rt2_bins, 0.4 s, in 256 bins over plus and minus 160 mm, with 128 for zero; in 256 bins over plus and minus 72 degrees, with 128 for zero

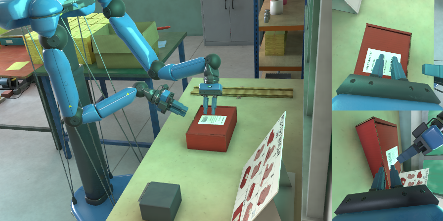R 497 30 115, 87 14 -47, 46 7 88, 18. L 614 45 121, 9 -57 -82, -99 -16 -1, 24. Base. Camera 1197 -1287 925, -46 76 -47, 88 45 -12

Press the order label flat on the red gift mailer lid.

0 128 128 128 128 128 128 205 118 127 109 128 128 128 189 128 128 128
